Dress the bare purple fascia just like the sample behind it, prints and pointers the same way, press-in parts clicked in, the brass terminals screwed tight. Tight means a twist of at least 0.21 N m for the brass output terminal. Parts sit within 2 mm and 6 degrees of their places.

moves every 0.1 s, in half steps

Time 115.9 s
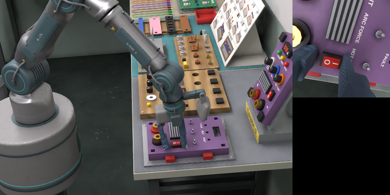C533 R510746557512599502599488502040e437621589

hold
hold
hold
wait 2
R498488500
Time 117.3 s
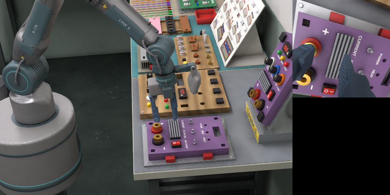C533 R504736583510599501599489502044e427612602

R474498609500498502500
R473500609500500504500
R473502607
R473506607
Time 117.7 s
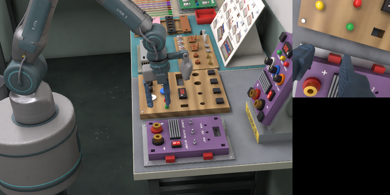C533 R499736605509600500600491503044e423609611

R473508607502500502500
R473512607502500504500
R474516601
R478518586500498502500
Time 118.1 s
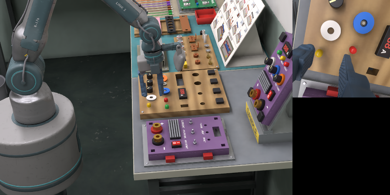C533 R494739627507600500600493503044e422609619

R482518568
R489518544502500502500
R493516522
R498510508
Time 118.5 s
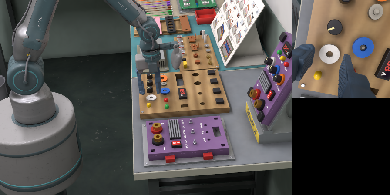C533 R492743634506600500600494503044e424610624

hold
hold
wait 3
R498498498
hold
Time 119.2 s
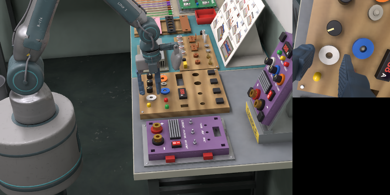C533 R492744635506600500600494503044e424610624

hold
hold
R498506498
R498516498
R498524498
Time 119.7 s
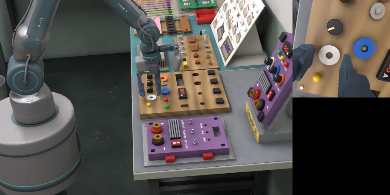C533 R492745634506600500600494503044e425611624

R498524500
R498518500
R494510500
R486502500
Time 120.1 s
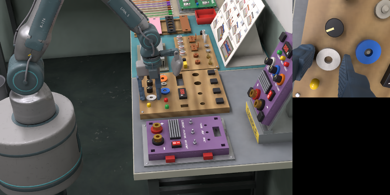C533 R492750634506600500600494503044e428612624

R478498499
R474498499
R476498499
R476500499
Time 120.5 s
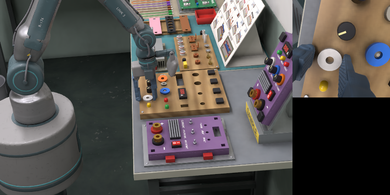C533 R488750634506600500600494503044e426611624

R478500501500500498500
R478500501500500490500
R480500499500500482500
R484500500500500486500
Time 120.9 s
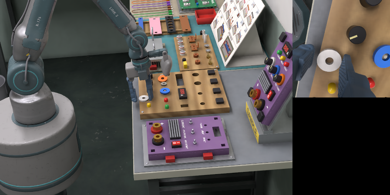C533 R484750634513599500599487503044e421609624

hold
R500500500500498500486
R500500500
hold
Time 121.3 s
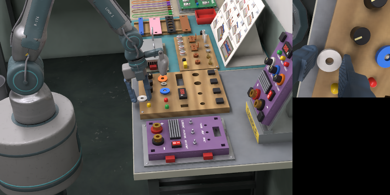C533 R483750634516599501599484503039e419608623

hold
hold
R500500500500500500492
hold
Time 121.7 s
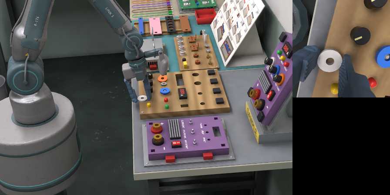C533 R483750634515599501599485504036e420608623

hold
R500488500
R502478498
R513466482500486500500
